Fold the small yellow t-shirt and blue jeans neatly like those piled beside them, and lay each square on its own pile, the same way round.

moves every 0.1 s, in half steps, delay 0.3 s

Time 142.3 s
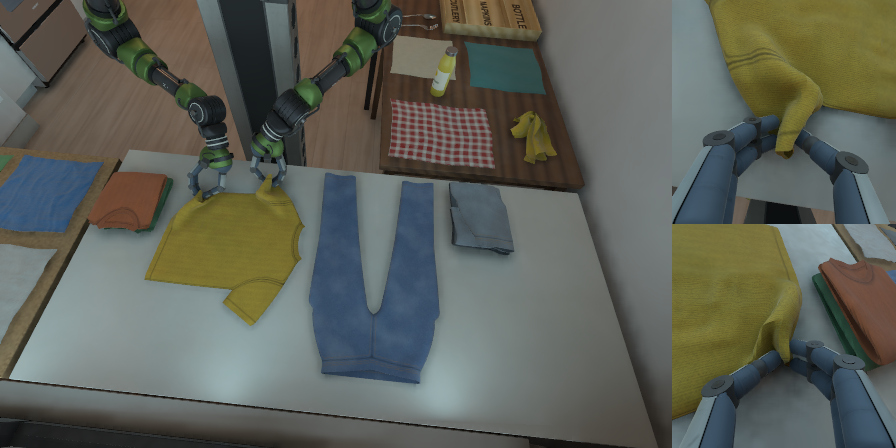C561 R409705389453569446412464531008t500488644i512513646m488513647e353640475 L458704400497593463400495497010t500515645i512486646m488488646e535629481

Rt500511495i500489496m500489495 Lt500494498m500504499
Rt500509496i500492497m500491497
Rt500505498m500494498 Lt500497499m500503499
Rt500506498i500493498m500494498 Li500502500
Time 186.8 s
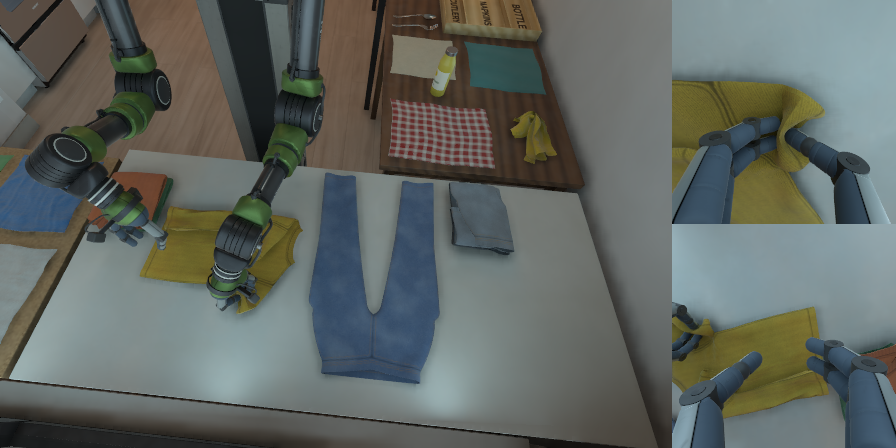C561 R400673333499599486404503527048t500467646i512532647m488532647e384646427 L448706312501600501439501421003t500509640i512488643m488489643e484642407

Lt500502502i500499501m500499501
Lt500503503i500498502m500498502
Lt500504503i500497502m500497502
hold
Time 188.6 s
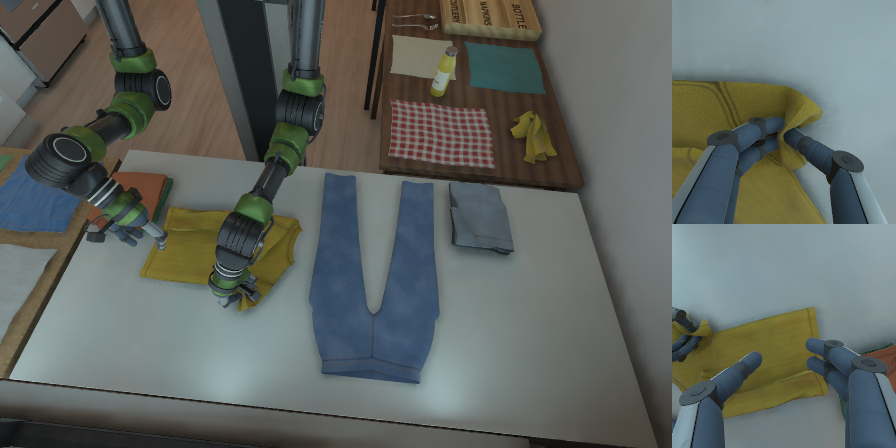C561 R400673333499599486404503527048t500467646i512532647m488532647e384646427 L449705313501600501439501421000t500507642i512492644m488492644e485643409

L502466518490500503500
L502466520490500503500
L502466524490500503500
L503466528488500503500
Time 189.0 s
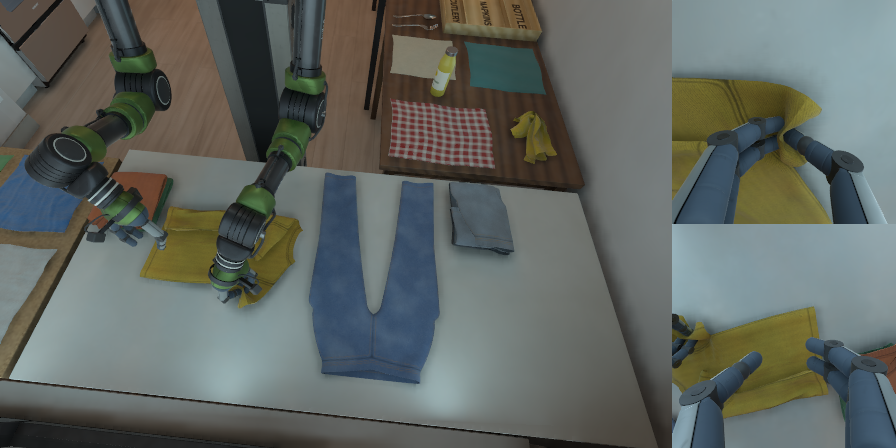C561 R400672333499599486404503527048t500467646i512532647m488532647e384646427 L449701314499600496439496421000t500507642i512492644m488492644e486645413

L503464532487500505500
L505466537487500505500
L504466541487500505500
L504468545485500505500
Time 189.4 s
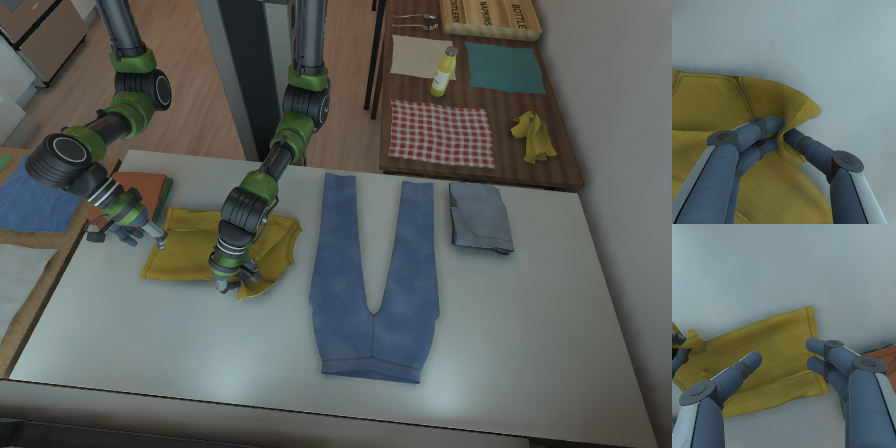C561 R400673333499599486404503527048t500467646i512532647m488532647e384646427 L449695318497599489439490421000t500507642i512492644m488492644e488646420

L506472547485500505500
L505476549485500505500
L507480551485500505500
L507482553485500505500
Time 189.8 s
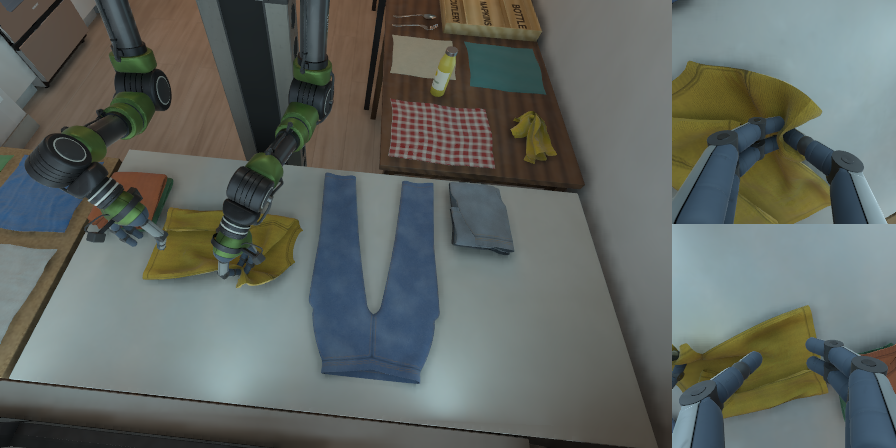C561 R400672333499599486404503527048t500467646i512532647m488532647e384646427 L450690323495598483440483422000t500507642i512492644m488492644e491648429

L507488553485500505500
L505492553485502505500
L505498551485502505500
L505502549485500505500
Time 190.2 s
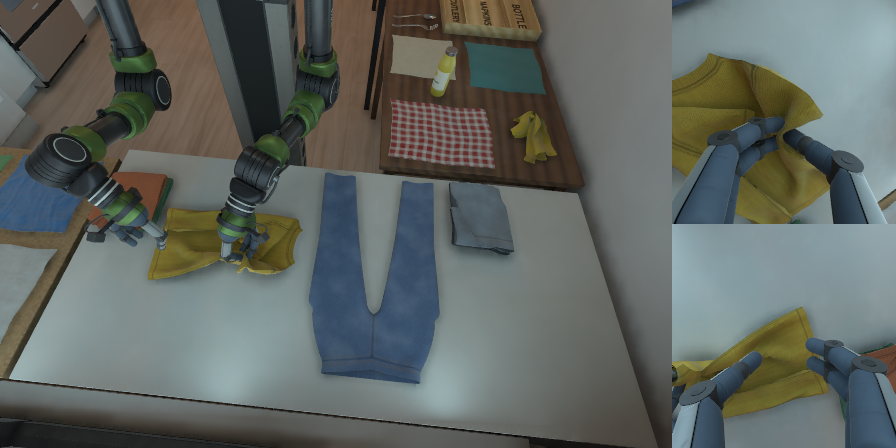C561 R400672333499599486404503527048t500467646i512532647m488532647e384646427 L451686332492596473440474424000t500507642i512492644m488492644e495649441

L506508547487500505500
L504512543487500505500
L504516541487500505500
L505518537485500505500
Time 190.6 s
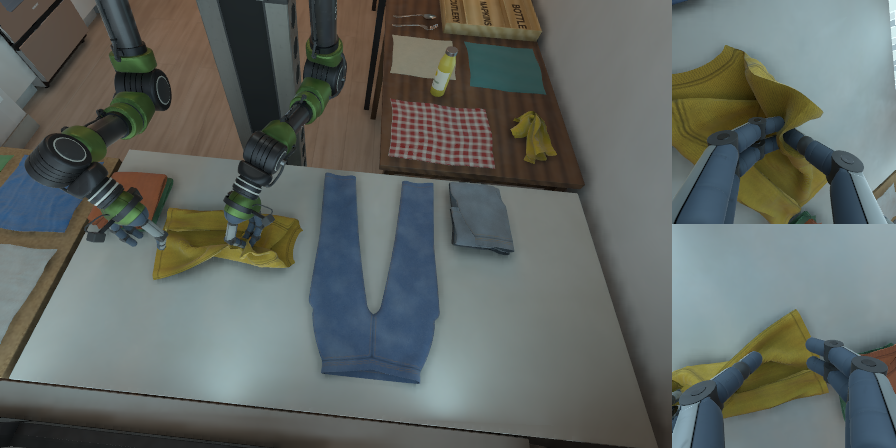C561 R400672333499599486404503527048t500467646i512532647m488532647e384646427 L452685340489593465441466427000t500507642i512492644m488492644e500648452

L503520532485500505500
L503522528487500505500
L502524524490500503500
L502524520490500503500
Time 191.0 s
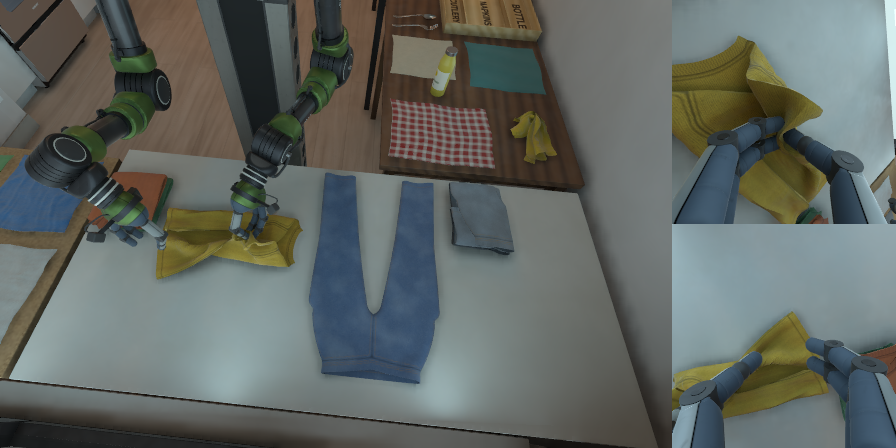C561 R400672333499599486404503527048t500467646i512532647m488532647e384646427 L452687347487590459442459430000t500507642i512492644m488492644e504645462

L502524518490500503500
L503524514490500503500
L501522512492500503500
L501520508492500503500
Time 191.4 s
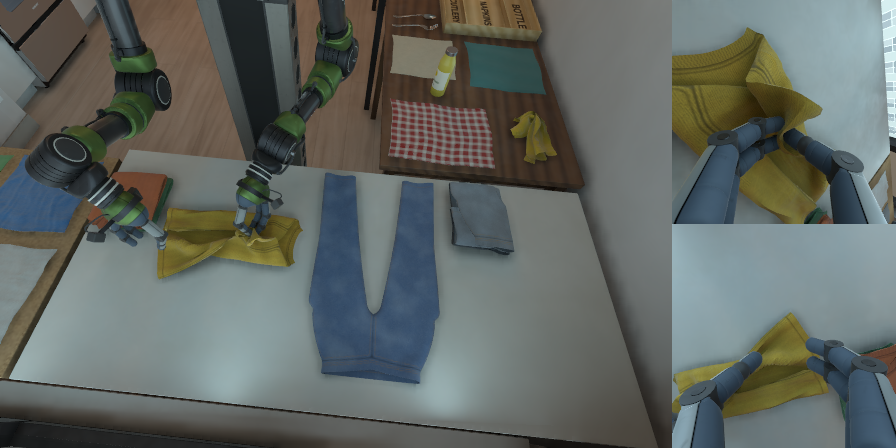C561 R400672333499599486404503527048t500467646i512532647m488532647e384646427 L453691351485587452443453433000t500507642i512492644m488492644e507644467

L499514506
Li500507498
L500502504498500500500
hold
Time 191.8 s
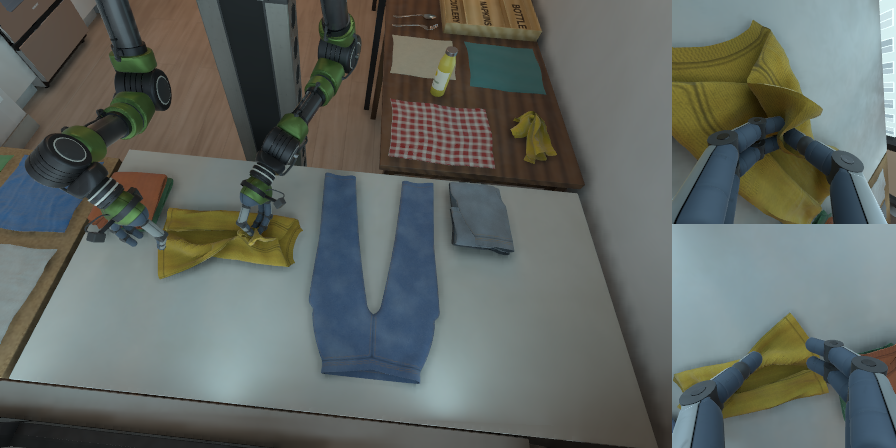C561 R400672333499599486404503527048t500467646i512532647m488532647e384646427 L453695352483584448444448436000t500507642i512492644m488492644e509643470

Lt500491496i500507497m500507497
hold
Rt500505500i500495500m500495500
R500502502500502500500
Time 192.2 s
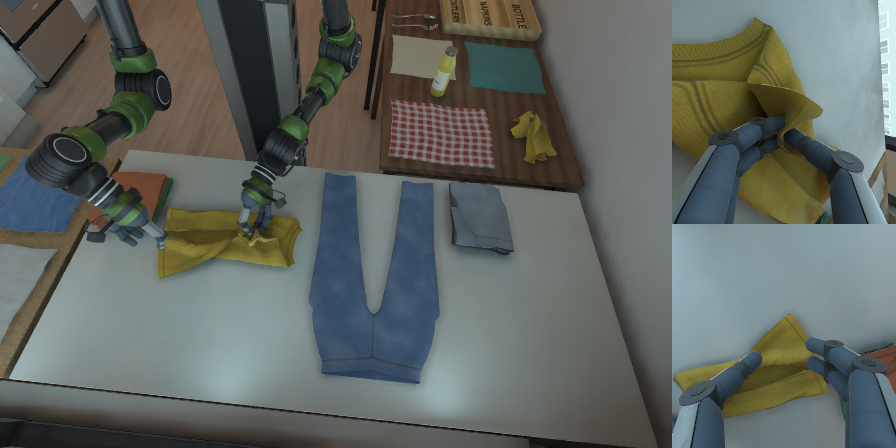C561 R400673333499599486404503527048t500467646i512532647m488532647e384646427 L453696353483583447444447436000t500507642i512492645m488492644e509642470

R500506502500506500500t500505500i500495500m500494500
R500512502502514500500t500503499i500497499m500497499
R498518500502520498500t500508498i500494499m500493499
R498524500504526498500t500501500i500499500m500499500
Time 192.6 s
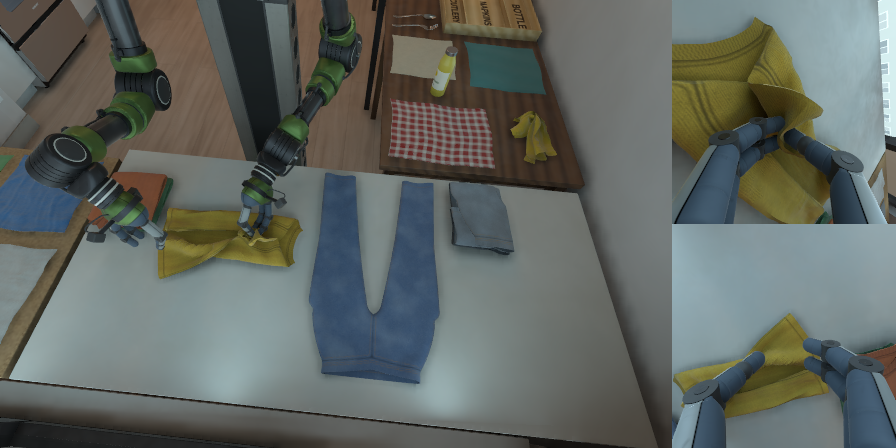C561 R400673333499599486404503528040t500471646i512528647m488529647e384646427 L453696353483583447444447436000t500507642i512493645m488492644e510642470

R498530500504532498500
R498534500506536499500
R496538500506540497500
R496540500504544496500t500499500
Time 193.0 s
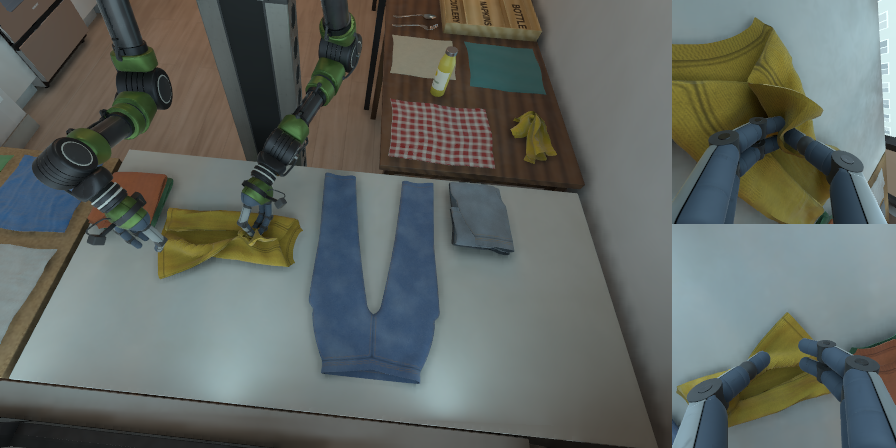C561 R399676333498599488408503539032t500476645i512524646m488524646e385646428 L453696353483583447444447436000t500507642i512493645m488492644e510642470

R496544500504546496500
R496544498506546499500
R496544498506546499500
R496542498506544499500
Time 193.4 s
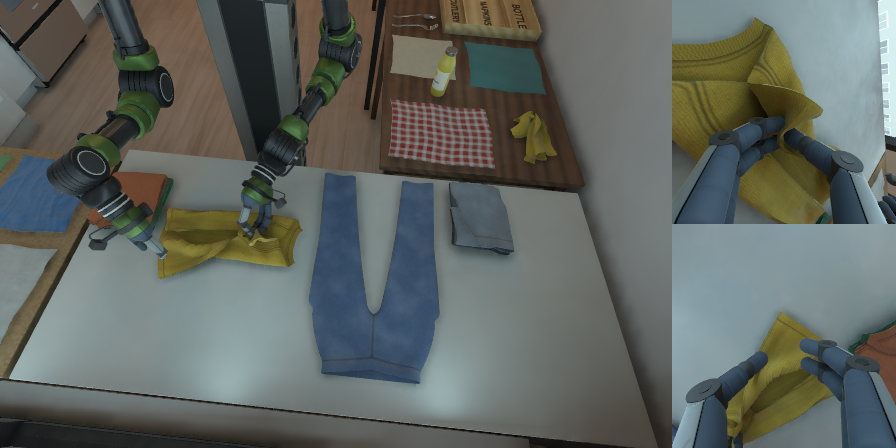C561 R399683332498600493420503560035t500473645i512525647m488525647e385646431 L453696353483583447444447436000t500507642i512493645m488492644e509642470

R496540500504544496500
R496538500504540496500
R498534500504536496500
R498530500504532498500
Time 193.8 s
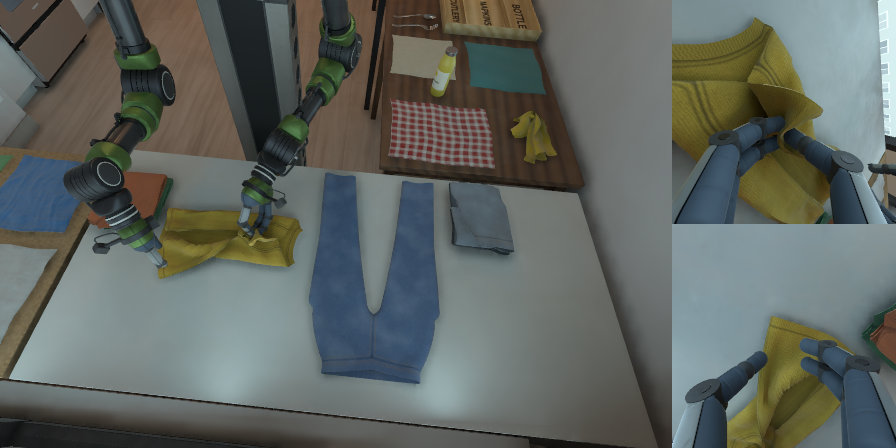C561 R398690332498600497438501579035t500473645i512525647m488525647e385647432 L453696353483583447444447436000t500507642i512493645m488492644e509642470

R498524500504526498500
R498518500502520500500
R498512502502514500500
R500510502
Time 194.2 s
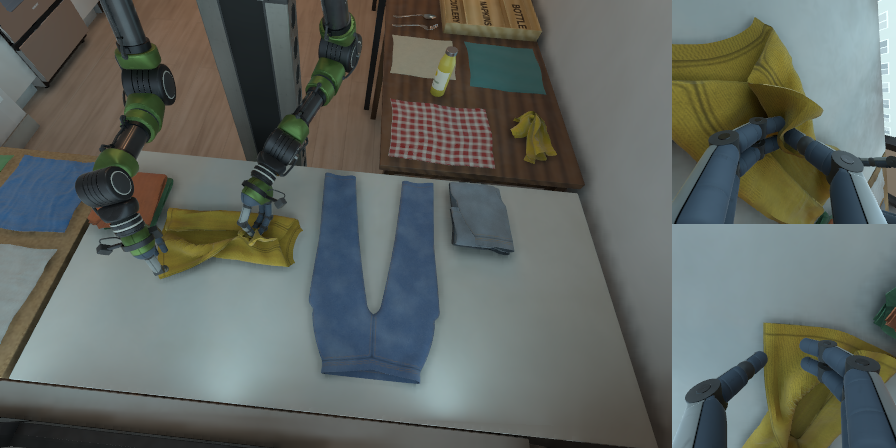C561 R398696332499600501457499590035t500473645i512525647m488525647e386647433 L453696353483583447444447436000t500507642i512493645m488492644e509642470

R500512502
R500516502
R500522502
R500526502
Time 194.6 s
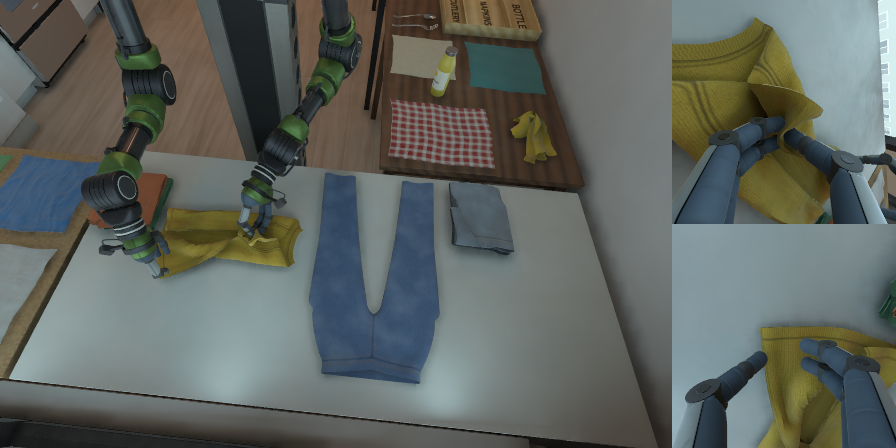C561 R397699331500600502464498593035t500473645i512525647m488525647e386647433 L453696353483583447444447436000t500507642i512493645m488492644e509642470

R500526502
R500522502
R500516502m500499500
R500508498t500505499i500496499m500496499
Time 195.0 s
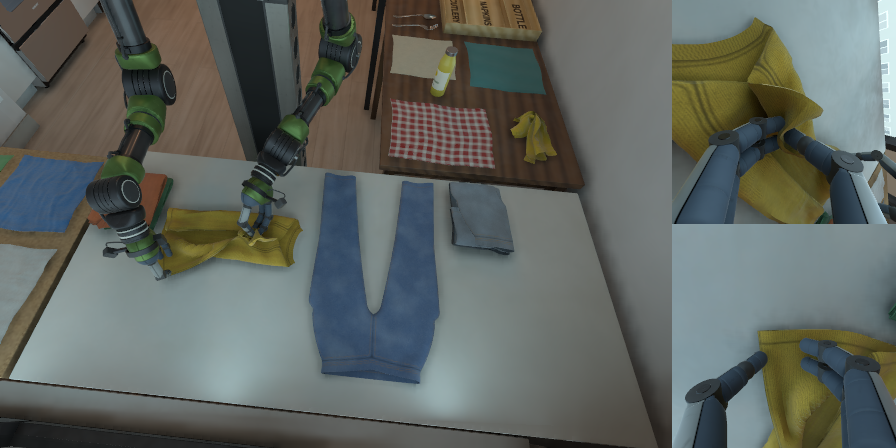C561 R397703331499600502464498593035t500473645i512525647m488525647e386647433 L453696353483583447444447436000t500507642i512493645m488492644e509642470

R502504496t500511497i500491498m500491498
R503504494t500516495i500487497m500487497
R503502494t500514495i500488497m500488497 L500500500
R503502494t500510497i500490498m500491498
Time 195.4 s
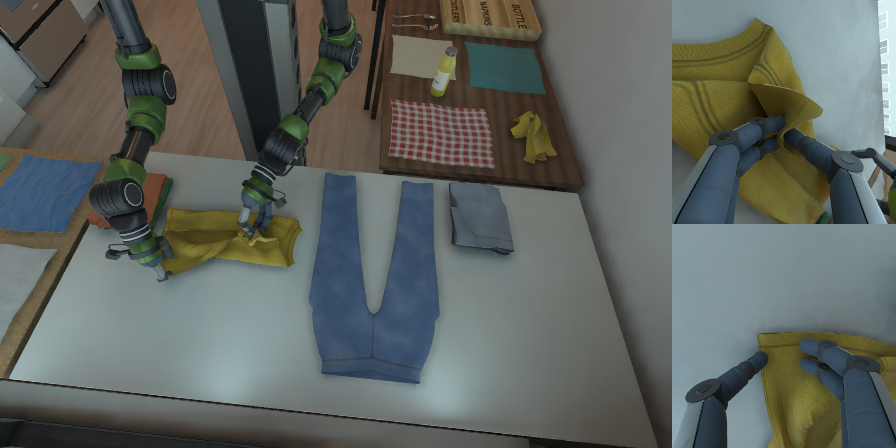C561 R398705331500600502464498593032t500475645i512524646m488524646e386647433 L453696353483583447444447436000t500507642i512493645m488492644e509642470

R503500494t500507499i500493499m500493499
R503498494i500495499m500494499
R502498496t500504499i500495499m500495499
Rt500502500i500497500m500496500
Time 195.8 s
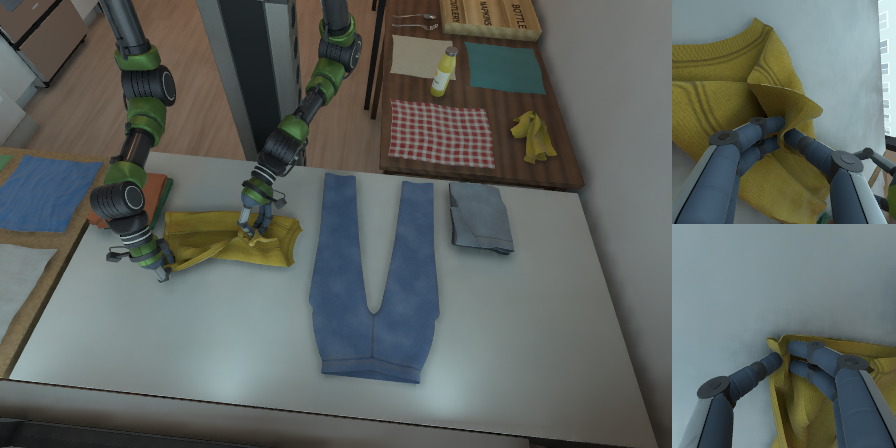C561 R398706330499600502464498593004t500491640i512511643m488512643e386647432 L453696353483583447444447436000t500507642i512493645m488492644e509642470

Rt500499502i500499501m500499501
R500500500t500497503i500501502m500501501
Rt500496503i500502502m500502501
hold
Rt500497501i500502501m500502501
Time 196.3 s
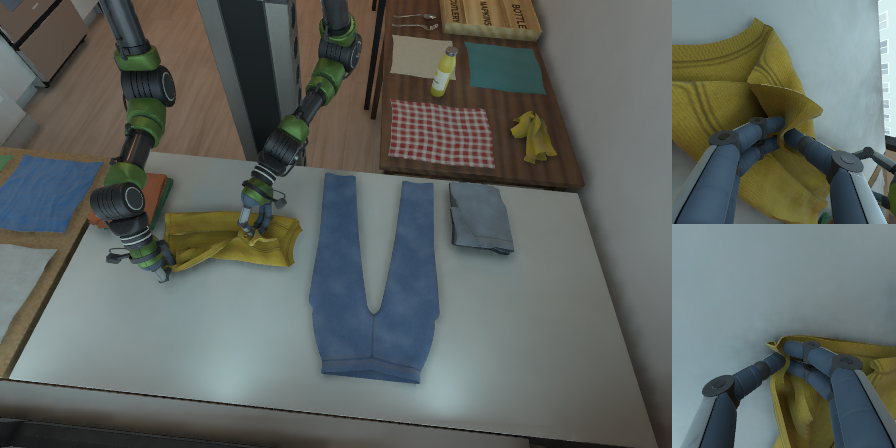C561 R398705329499600502464498593000t500493641i512508644m488509644e386646431 L453696353483583447444447436000t500507642i512493645m488492644e509642470

Rt500497501i500502501
Rm500502501
Rt500498501i500503501
hold
Rm500502501
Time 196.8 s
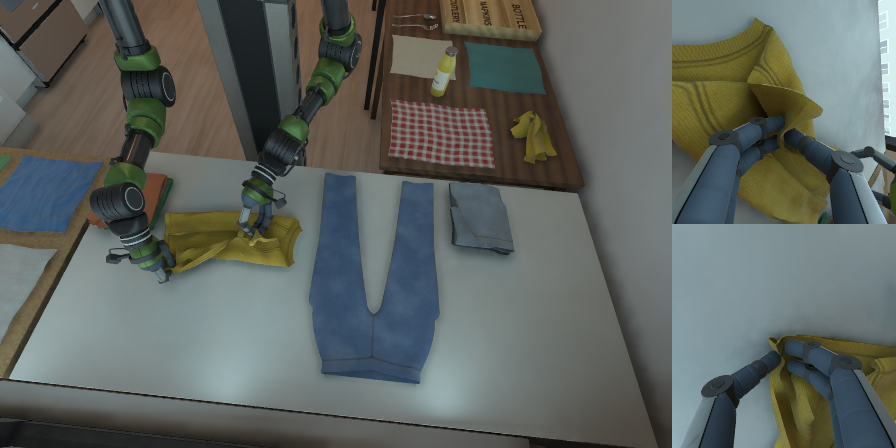C561 R398705329499600502464498593005t500488644i512510645m488511645e386646430 L453696353483583447444447436000t500507642i512493645m488492644e509642470

hold
Rt500498501i500502501
Rt500502499i500499500m500499500
Rt500507498i500496499m500495499
Rt500512495i500491497m500491497
Rt500512495m500491497
Rt500509496i500492497m500492497
Rm500492497
R500500504498500500500
R498498504 L500498500
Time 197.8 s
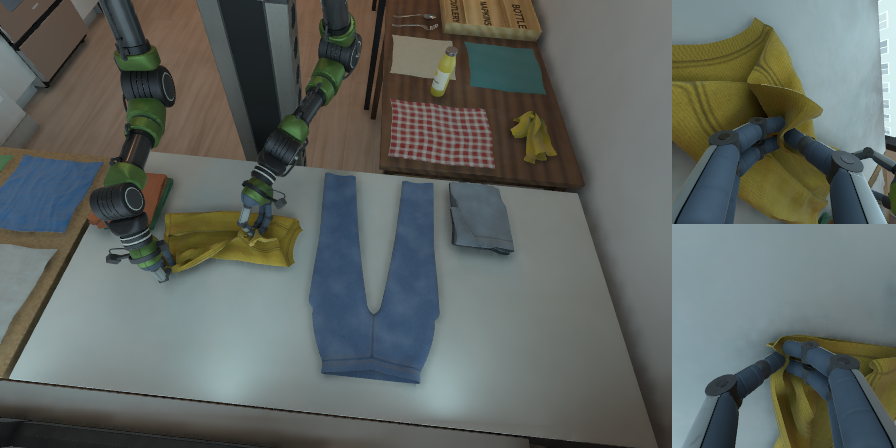C561 R398705329499600502464498593000t500494642i512507644m488508645e386646430 L453696353483583447444447436000t500507642i512493645m488492644e509642470

R493496507494500499500t500509496 L500498498
R489494509492500501500m500492497 L501498494
R485490513490500501500 L501498492
R481488514488500501500 L501500490
R479486514486500501500 L501500488
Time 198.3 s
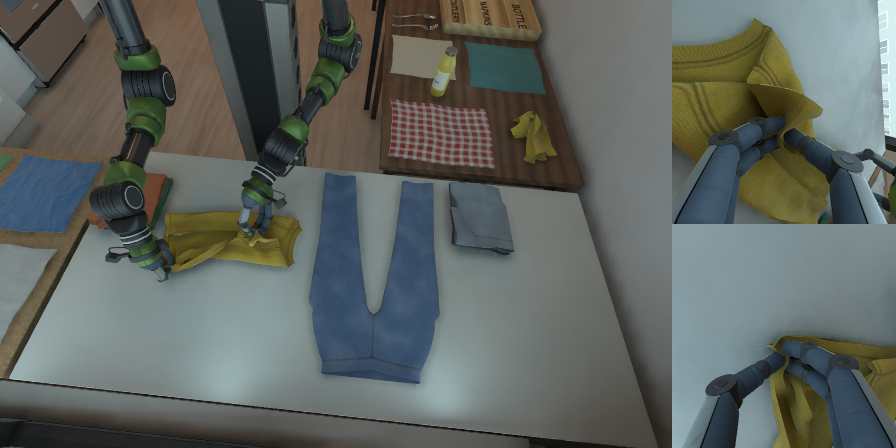C561 R398705329500600500464500593000t500494642i512507644m488507645e386647431 L453696352483583447444447436000t500507642i512493645m488492644e509642470

R479486514486500503500i500492497 L501500486
R481486514486500503500 L501498486
R481486514488500501500 L501498488
R485490513490500501500m500491497 L501498492
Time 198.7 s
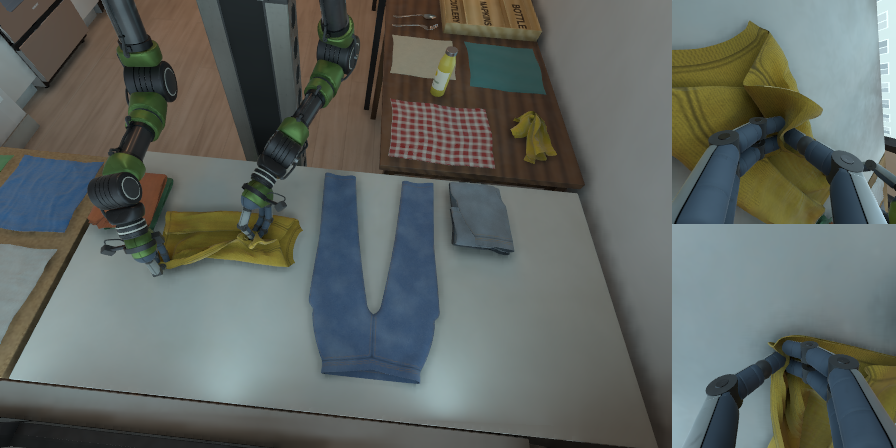C561 R395703331499600493464506593000t500494642i512507644m488507645e385648437 L453696350483583447444447436000t500507642i512493645m488492644e508643469

R487492509492500501500 L501498494
R493494507492500501500
R495492506490500499500t500510496
R497492508488500497500
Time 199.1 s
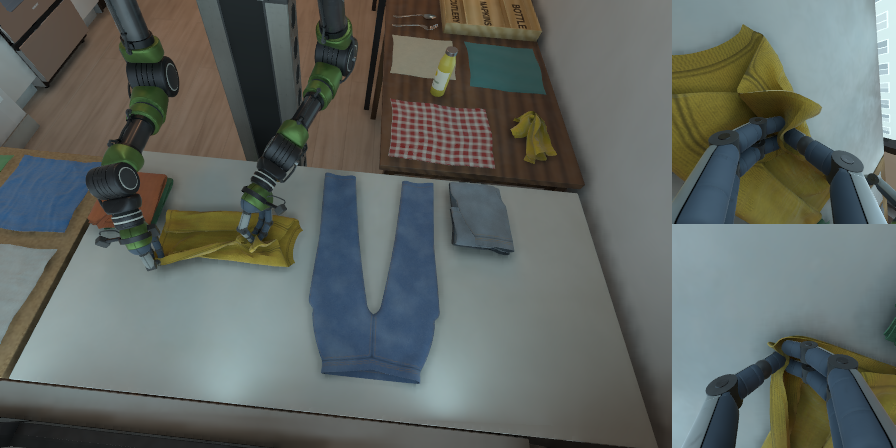C561 R392701333498599486464512592000t500493643i512506645m488507645e385648443 L454696348483583447444447436000t500507642i512493645m488492644e507644467

R497490510486500497500i500492497m500491496
R497490512484498497500t500510495
R496492518480498496500
R496492520478500496500i500491496
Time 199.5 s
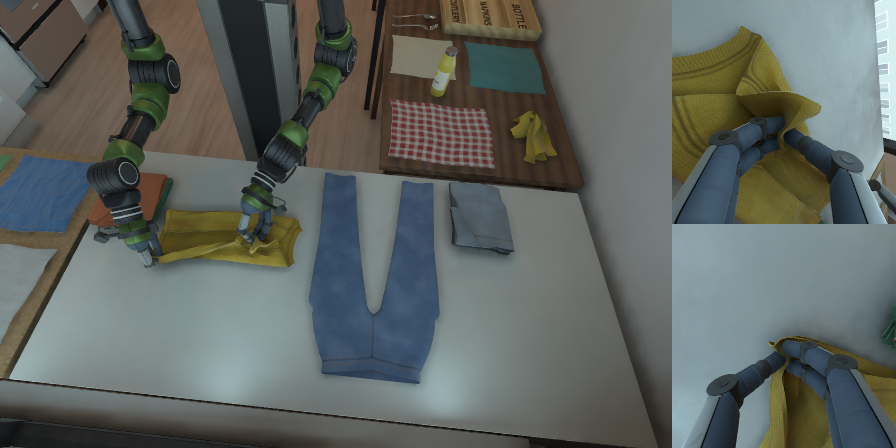C561 R391700334499598480464518591000t500494643i512507645m488507646e385649447 L454696348483583447444447436000t500507642i512493645m488492644e506644467

R496494524478500494500
R496494524478500494500
R494496526476498494500
R494500526476498496500
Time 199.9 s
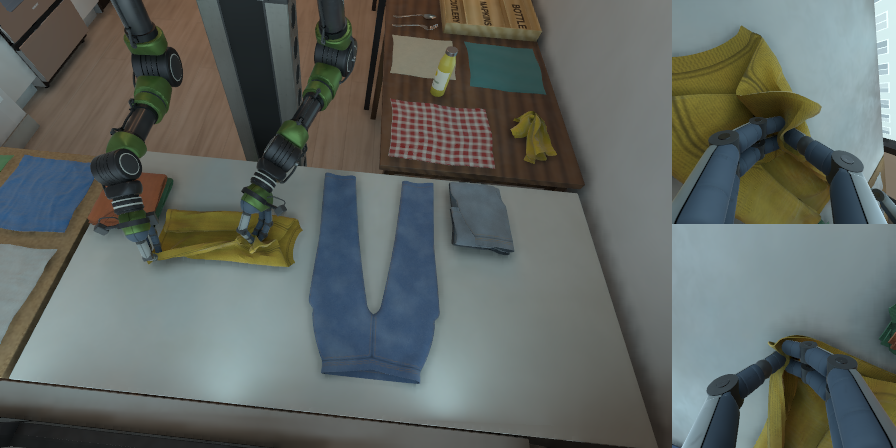C561 R390699336501595470464528589000t500494643i512506645m488507645e385649454 L454696348483583447444447436000t500507642i512493645m488492644e506644467

R494502524476500496500
R496504520478500496500
R496506518480500496500
R497508514482500496500
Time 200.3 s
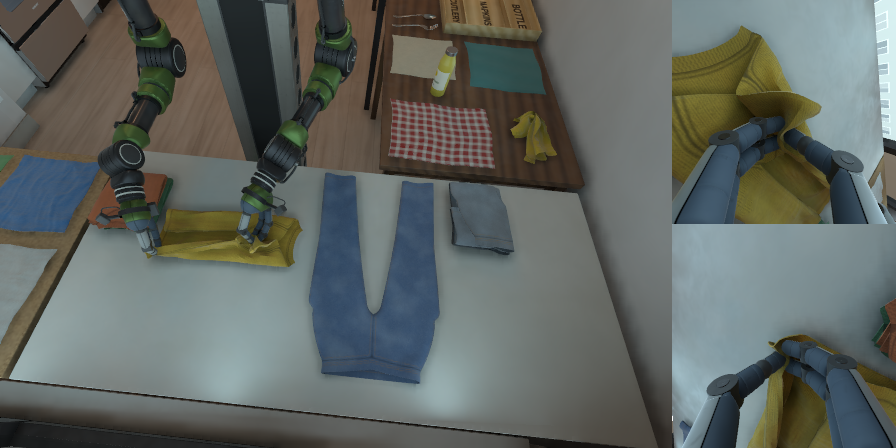C561 R390698340504590458464541584000t500494643i512506645m488507645e385648463 L454696348483583447444447436000t500507642i512493645m488492644e506644467

R497508510486500497500
R497506506488500497500
hold
hold
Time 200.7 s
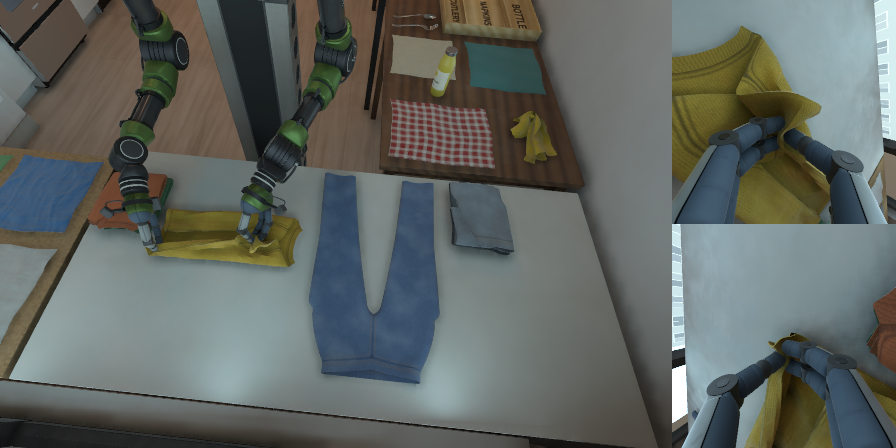C561 R389699342506585448465551579000t500494643i512506645m488507645e386647470 L454696348483583447444447436000t500507642i512493645m488492644e506644467

hold
hold
hold
Rt500505497i500496498m500495497 Lt500495499i500503499m500504499
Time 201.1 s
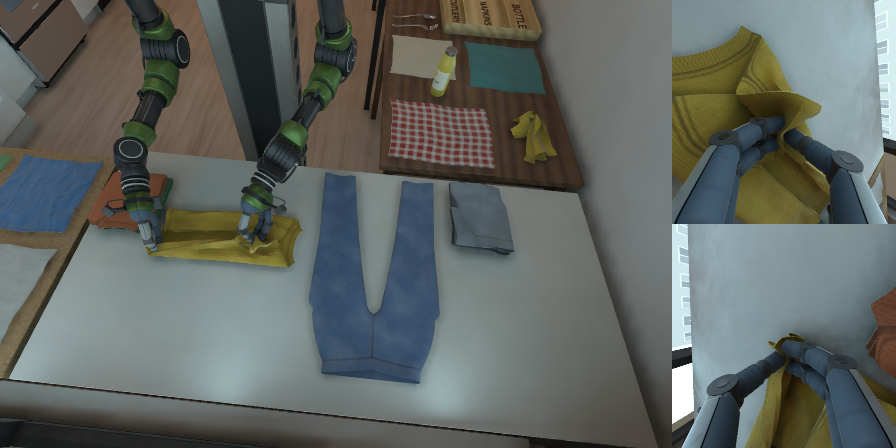C561 R389700342507583444465554576000t500494643i512506645m488507645e387646471 L454696348483583447444447436000t500507642i512493645m488492644e506644467

Rt500496501i500504501m500503500 Lt500503501i500497501m500497501
Rt500490502i500509501m500508501 Lt500509503i500492502m500493502
Rt500489503i500510502m500509502 Lt500510503i500492502m500492502
Lt500508502
Rt500497501i500503501 Lm500497501
Ri500501500 Lt500501500i500499500
Rt500496500i500504500m500504500 Lt500504500i500496500m500496500
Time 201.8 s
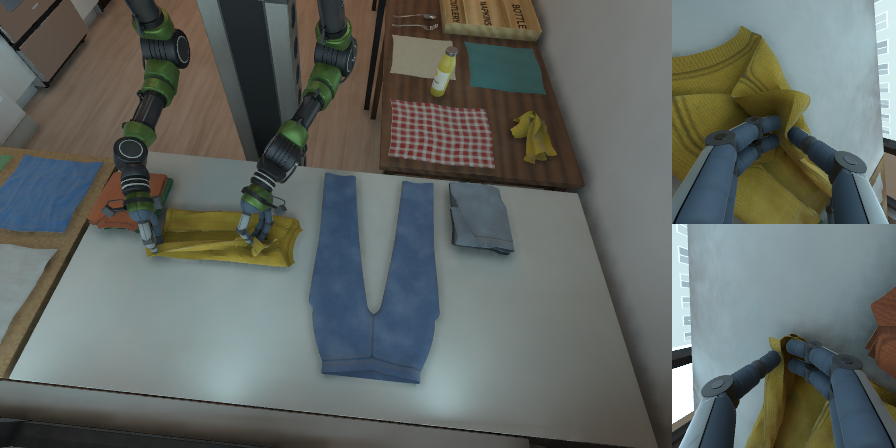C561 R389700343507583444465554576010t500486645i512513646m488513646e387646471 L454696348483583447444447436010t500514645i512487646m488487646e506644467

Rm500504500
hold
hold
Rt500498500i500503500m500503500 Lt500503500i500496500m500496500
